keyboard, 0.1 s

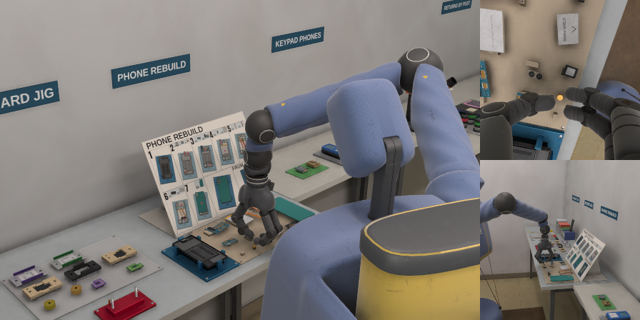R 51 904 1518, -1 100 1, 80 1 -60, 13, tips 0 -19 158, 15 17 160, -15 17 160. Base. Camera 935, 0 40 92, 100 -1 0

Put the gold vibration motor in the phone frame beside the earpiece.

> f1 w1
